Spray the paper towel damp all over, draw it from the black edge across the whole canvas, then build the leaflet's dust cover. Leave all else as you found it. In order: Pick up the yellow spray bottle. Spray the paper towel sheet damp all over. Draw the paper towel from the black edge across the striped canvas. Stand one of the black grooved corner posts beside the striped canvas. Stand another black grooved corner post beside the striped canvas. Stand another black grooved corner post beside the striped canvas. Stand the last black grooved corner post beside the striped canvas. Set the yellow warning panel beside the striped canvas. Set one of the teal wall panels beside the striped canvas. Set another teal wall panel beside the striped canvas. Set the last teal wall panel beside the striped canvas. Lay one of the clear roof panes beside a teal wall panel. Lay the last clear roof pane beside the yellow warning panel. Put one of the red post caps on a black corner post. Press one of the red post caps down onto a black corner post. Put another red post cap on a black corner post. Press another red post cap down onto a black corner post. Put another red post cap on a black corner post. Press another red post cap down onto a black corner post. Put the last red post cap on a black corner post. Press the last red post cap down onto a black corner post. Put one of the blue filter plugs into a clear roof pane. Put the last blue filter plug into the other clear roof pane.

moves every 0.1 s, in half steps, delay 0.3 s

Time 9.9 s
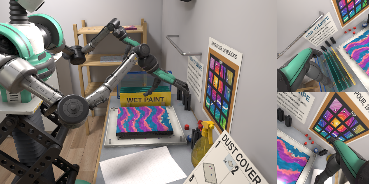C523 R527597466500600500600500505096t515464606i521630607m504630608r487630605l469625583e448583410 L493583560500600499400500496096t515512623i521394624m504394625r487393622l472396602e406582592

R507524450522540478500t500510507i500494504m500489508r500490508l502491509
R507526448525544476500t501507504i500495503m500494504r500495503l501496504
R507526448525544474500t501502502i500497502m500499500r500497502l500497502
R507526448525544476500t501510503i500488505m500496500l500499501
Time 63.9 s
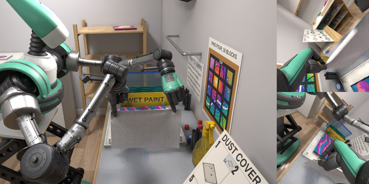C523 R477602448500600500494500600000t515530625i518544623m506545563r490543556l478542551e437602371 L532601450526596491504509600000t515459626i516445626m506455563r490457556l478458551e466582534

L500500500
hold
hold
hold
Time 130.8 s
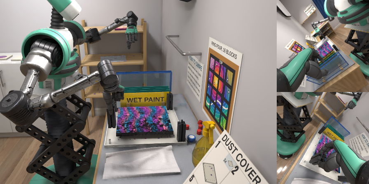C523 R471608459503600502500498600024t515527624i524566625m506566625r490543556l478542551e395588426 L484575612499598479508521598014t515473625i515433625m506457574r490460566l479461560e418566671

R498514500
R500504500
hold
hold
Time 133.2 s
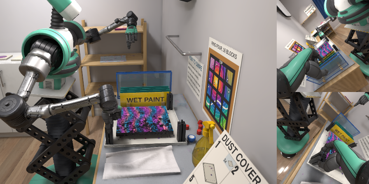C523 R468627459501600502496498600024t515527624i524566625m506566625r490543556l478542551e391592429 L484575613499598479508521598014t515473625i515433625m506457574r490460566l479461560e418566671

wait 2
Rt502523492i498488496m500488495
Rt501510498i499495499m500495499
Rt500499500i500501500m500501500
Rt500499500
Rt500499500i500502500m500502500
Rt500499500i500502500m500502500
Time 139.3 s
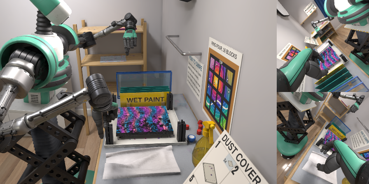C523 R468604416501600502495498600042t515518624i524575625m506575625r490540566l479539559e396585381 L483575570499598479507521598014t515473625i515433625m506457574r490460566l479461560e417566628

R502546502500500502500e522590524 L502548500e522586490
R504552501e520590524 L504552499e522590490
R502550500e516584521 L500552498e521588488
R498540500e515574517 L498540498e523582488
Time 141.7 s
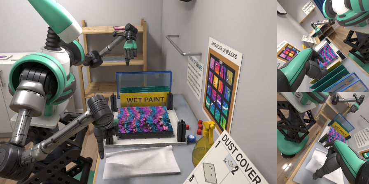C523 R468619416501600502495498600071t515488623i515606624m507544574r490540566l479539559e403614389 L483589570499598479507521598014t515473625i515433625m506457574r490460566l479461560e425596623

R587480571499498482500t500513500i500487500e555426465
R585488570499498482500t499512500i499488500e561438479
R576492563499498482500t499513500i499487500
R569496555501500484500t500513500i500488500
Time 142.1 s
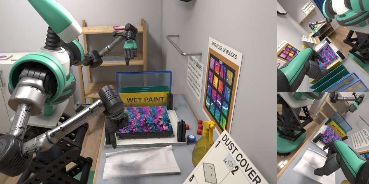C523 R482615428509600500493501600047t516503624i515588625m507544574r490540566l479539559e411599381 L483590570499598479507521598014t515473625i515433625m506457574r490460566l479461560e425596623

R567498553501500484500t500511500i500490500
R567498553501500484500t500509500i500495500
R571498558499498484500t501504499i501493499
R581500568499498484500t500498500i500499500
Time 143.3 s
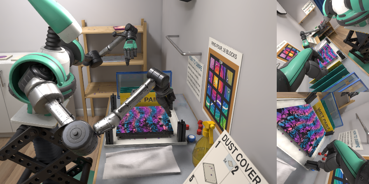C523 R533614466542591498492507599015t515526624i515568625m506544574r490540566l479539559e453603402 L483590570499598479507521598014t515473625i515433625m506457574r490460566l479461560e425596623

R593522578498498479500
R590540576498498479500
R583556570498498479500
R569570557497498483500
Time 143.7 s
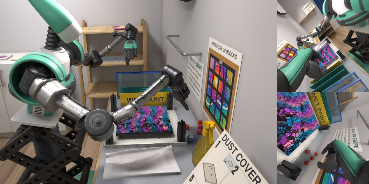C523 R556616484555583497491510599017t515524624i515569626m506544574r490540566l478539560e468601423 L483590570499598479507521598014t515473625i515433625m506457574r490460566l479461560e425596623

R555570545499498486500
R535556531500498490500
R519538518
R510522510501500496500
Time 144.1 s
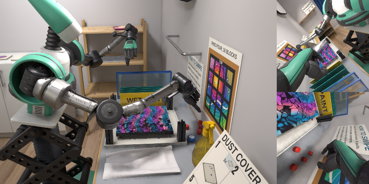C523 R572629496564577496491513599017t515524624i515569626m506544574r490540566l478539560e472600438 L483590570499598479507521598014t515473625i515433625m506457574r490460566l479461560e425596623

R505512505
hold
R500500502
R500500502
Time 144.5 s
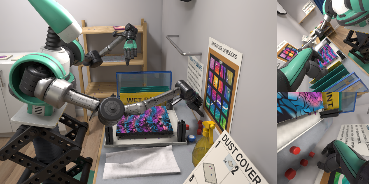C523 R575634498566575496492513599017t515524624i515569626m506544574r490540566l478539560e473601442 L483590570499598479507521598014t515473625i515433625m506457574r490460566l479461560e425596623

hold
hold
R502516500497498504500
R502532500495496505500
R502540502
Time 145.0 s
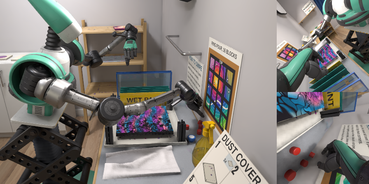C523 R575635499566575496492513599017t515524624i515569626m506544574r490540566l478539560e473601443 L483590570499598479507521598014t515473625i515433625m506457574r490460566l479461560e425596623

R502538500498500502500
R500532500
R498524500
R498514500
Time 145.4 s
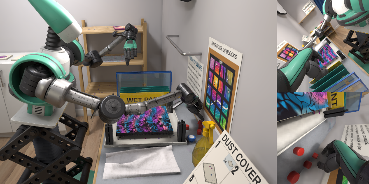C523 R575641499565576496489515598017t515524624i515569626m506544574r490540566l478539560e473601446 L483590570499598479507521598014t515473625i515433625m506457574r490460566l479461560e425596623

hold
hold
hold
hold
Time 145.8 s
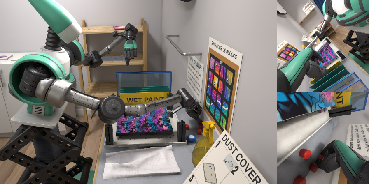C523 R575646499564577495490515598017t515524624i515569626m506544574r490540566l478539560e473602447 L483590570499598479507521598014t515473625i515433625m506457574r490460566l479461560e425596623

R500498500
R500496500
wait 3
Rt500505500i500494500
hold
Rt500505500i500493500
Rt500504500i501493500
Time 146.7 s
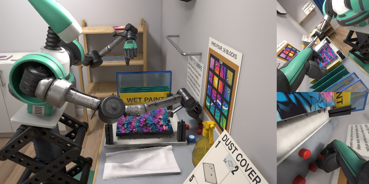C523 R575646499564576495490515598017t515524624i515569626m506544574r490540566l478539560e473601447 L483590570499598479507521598014t515473625i515433625m506457574r490460566l479461560e425596623

Rt500501500i501495500
Rt500505499i501493498m500500499r500500499l501500499
Rt501513496i502488495m500500497r500500497l501500497
Rt502518494i503484493
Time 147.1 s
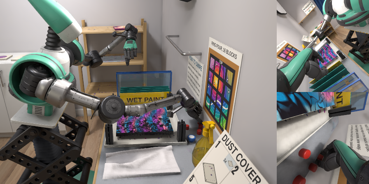C523 R575646499564576495490515598010t515528625i515563626m506544574r490540566l478539560e473601447 L483590570499598479507521598014t515473625i515433625m506457574r490460566l479461560e425596623

Rm500500497r500500497l501500497
Rt502518495i502484495m500500497r500500497l501500497
Rm500500497r500500497
Rm500500497r500500497l500500498
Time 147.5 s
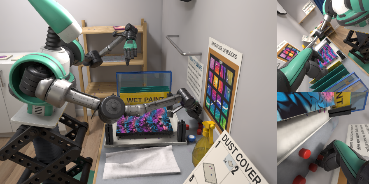C523 R575646499564576495490515598008t515529624i516561625m506544572r490540564l479539558e473601447 L483590570499598479507521598014t515473625i515433625m506457574r490460566l479461560e425596623

Ri503483494m500500497r500500497l500500498
R490490500
R470470498502500500500m500500497r500501497l500501498
R456470496504502499500
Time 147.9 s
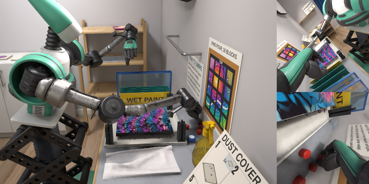C523 R575646499564576495490515598007t515530624i515561626m507544568r490540561l479539555e473601447 L483590570499598479507521598014t515473625i515433625m506457574r490460566l479461560e425596623

R450494495506502499500t503517495m500500497e474534442
R462516497
R482520499m500501498r499501499l500501499
R496516501
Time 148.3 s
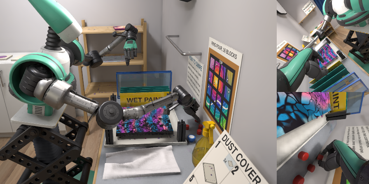C523 R570641499565576496490514599007t515530624i516561626m507544565r490541557l479540552e470605440 L483590570499598479507521598014t515473625i515433625m506457574r490460566l479461560e425596623

R500510500
R500504500r500502499l500501500
hold
hold
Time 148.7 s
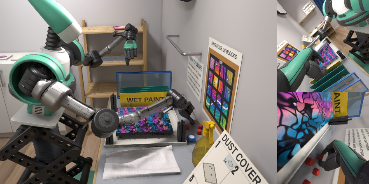C523 R565645499565576497491512599008t515530624i516561626m507545563r490542556l478541551e467609435 L483590570499598479507521598014t515473625i515433625m506457574r490460566l479461560e425596623

hold
Rt501509498i501492498
Rt501500500i500500501
Rt500499500i500501500
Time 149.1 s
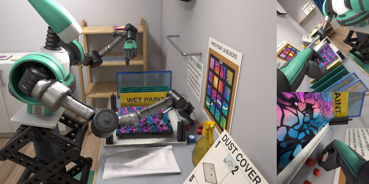C523 R565645499565576497491512599008t515530624i516561625m507545562r490543556l478542551e467609435 L483589570499598479507521598014t515473625i515433625m506457574r490460566l479461560e425596623

Rt500498500i500501500
Rt500498500i500502499
R500500500t501498500i500503500
Rt501496500i500506500m500499504r500500503l501498502
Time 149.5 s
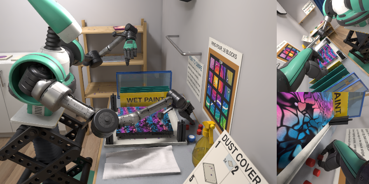C523 R565645499565576497491512599010t515528624i516562626m507545562r490543556l478542551e467609435 L483590570499598479507521598014t515473625i515433625m506457574r490460566l479461560e425596623

Rt500498500r500498505l500499503
Rm500498508r500496505l501498506
Rm500499507r500498505l500500504
Rm499500506r500500504l500500502
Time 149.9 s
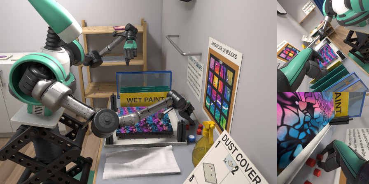C523 R565645499565576497491512599015t515525624i516566626m507545563r490543556l478541551e467609435 L483590570499598479507521598014t515473625i515433625m506457574r490460566l479461560e425596623

Rm500500502r500501503l500500502
Rm500501502r500500502
Rr500500502
Rl500500501
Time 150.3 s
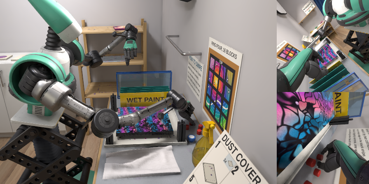C523 R565645498565576497491512599016t515524624i516569626m507543572r490540563l478540557e467609435 L483590570499598479507521598014t515473625i515433625m506457574r490460566l479461560e425596623

R500494500r500500501 L498494500
R500480500e495486507 L498482500e503492492
R500460500500500498500l501499501e489466514 L496464499e505480487
R498444502e487448518 L496450499500500498500e503464486
R496442499e489444518 L496444499e505458487
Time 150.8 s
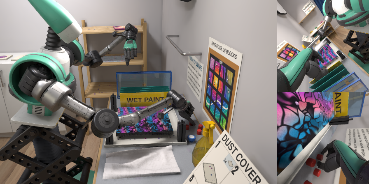C523 R565645499564576497491512599017t515524624i516569626m507544574r490541566l478540559e467609435 L483589570499598479507521598014t515473625i515433625m506457574r490460566l479461560e425596623

R498448500e490446519 L498448500e504458489
R500458500e491450517 L500456500e500460490
R500464500e491452517 L502462500e498462491
R500462500e491450517 L500462500e499460492
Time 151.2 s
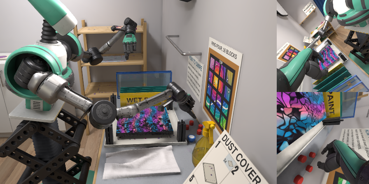C523 R565633499565576497491512599017t515524624i516569626m507544574r490540566l479539560e465597439 L482578570500598479507521598014t515473625i515433625m506457574r490460566l479461560e427588620

R500462500e491450517 L500460500e499460492
R498464502e491450517 L500462500e499462492
R498466500e490450519 L502464500e500462490
R500470500e492448523 L502468500500500502500e496462491
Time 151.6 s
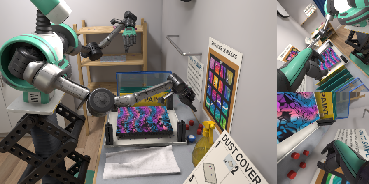C523 R565624498565576497491512599017t515524624i516569626m507544574r490540566l479539560e463587443 L482569570500598479507521598014t515473625i515433625m506457574r490460566l479461560e427579618

R500484500500500502500e492460521 L502480500e496472491
Re495482513 L500494500e497490495
R500504500 L500502500
hold
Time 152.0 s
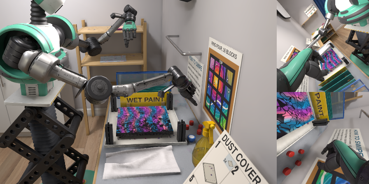C523 R565618498565576497491512599017t515524624i516569626m507544574r490540566l479539560e462579446 L483563570499598479507521598014t515473625i515433625m506457574r490460566l479461560e426573617

hold
hold
R498496500
Lt499507501i501491502m499500508
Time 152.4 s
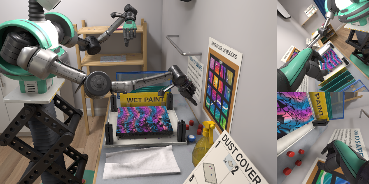C523 R565618499564576497491512599017t515524624i516569626m507544574r490540566l479539560e461576448 L483562570499598479507521598014t515473625i515433625m506457574r490460566l479461560e426572616

Lt499520502i502479502m498490530
Lt500532500i506469500m498462547
Lt501531497i505474498m500441540
Li506482497m502454519
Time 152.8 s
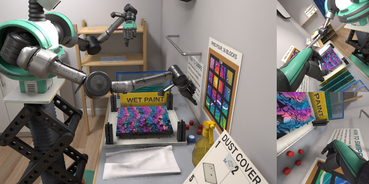C523 R565618499565576497491512599017t515524624i516569626m507544574r490540566l479539560e461576448 L483562570499598479507521598016t515475625i515431626m506457576r490460566l479461560e426572616

Li504492498m502472503
Lm501489499
hold
hold
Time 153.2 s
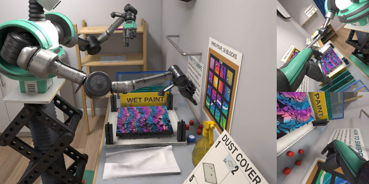C523 R565618499564576497491512599017t515524624i516569626m507544574r490540566l479539560e461576448 L483562570499598479507521598093t515509624i521397625m505405626r490460566l479461560e426572616

Lm500499500
R490492488504502503500 L507512493504500501500t500490501i500505501m500507500e497496504
R476482467509506506500 L522538482510498500500t500484501i500511501m500513500e494486509
R458470441514508511500 L536566470516496499500t499485501i500512501m500513501e496482509
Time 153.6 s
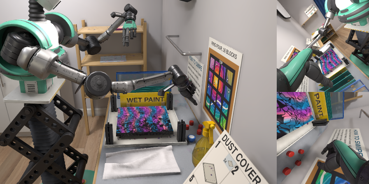C523 R565618499564576497491512599017t515524624i516569626m507544574r490540566l479539560e461576448 L483562570499598479507521598096t515512623i524394624m506394625r490460566l479461560e426572616

R445462425517510515500 L546586460520494500500t499487500i500511500m500513500e511496496
R438458415521512518500 L551596455523494498500t500487500i500511500m500512500
R435456413523514518500 L555600453523494498500t500486500i500511500m500512500
R435454413523514518500 L555602453523494498500t500487500i500511500m500512500
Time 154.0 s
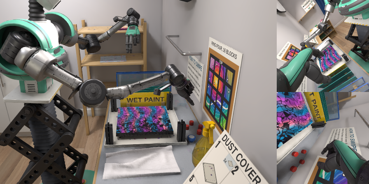C523 R558614491560580500494504600017t515524624i516569626m507544574r490540566l479539560e458581440 L488572566499599487505513599075t515496624i524406626m506407625r490460566l479461560e426570617

R435456413521512518500 L555602453523494498500t500490500i500511500m500512500
R435456411521512518500 L551600456523494498500t500491500i500512500m500512500
R435456411523512518500 L544600461519496497500t500491500i500513500m500512500
R435456411523514518500 L529588473513496496500t500494500i500510500m500507500
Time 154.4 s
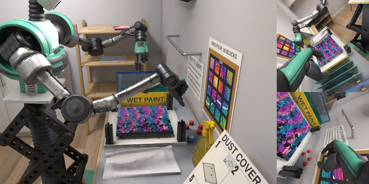C523 R542604471549587509506486599017t515524624i516569626m507544574r490540566l479539560e445589419 L501596555499600505500495600041t515479624i524422626m506425625r490460566l479461560e434575609

R435456413523514518500 L515564486507498497500t501489497i499507498m500506498r500500499l500500499
R435456413523512518500 L505540495t500499500i500503500m500502500r500500501l500501500
R435456413521512518500 L500524498t500497499i500503499m500502499r499500500l500501500
R435456411521512520500 L500512498t502481493i499511497m500510496r500500498l500500499
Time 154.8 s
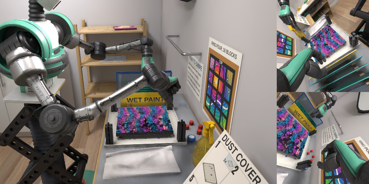C523 R530596455541589518516474595017t515524624i516569626m507544574r490540566l479539560e436590409 L508612550499599515497485599021t515471624i524435626m506435625r490460566l479461560e438578603

R435456411523512520500 L500506500t500501500i500501500m500501500r499500500l500499500
R437458413523512518500e454498475 Lt501494499i500503500m500503500r500499500l500499500
R442462420521512516500 L500500500t502484493i499509497m499508497r500499498l500499498
R453470434516510513500 Lt499506502i501497501m500497501r500500501l500500501
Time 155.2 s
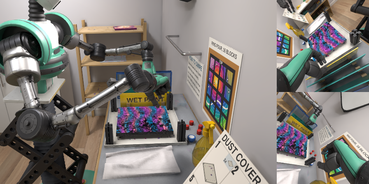C523 R514586435530590530530461587017t515524624i516569626m507544574r490540566l479539560e421589398 L508617549500599515498485599000t516457620i523443623m506443622r490460565l479461559e437580601

R466478453510506510500 Li501494502
R479486470507504507500 Ll500500501
R489492484505502505500 Ll501500500
R496496491
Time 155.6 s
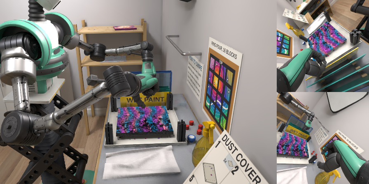C523 R504579422525589539539454580017t515524624i516569626m507544574r490540566l479539560e414589395 L508617549500599515497485599007t515462623i524440625m506441624r490460566l478461559e437580601

hold
hold
hold
L500516500
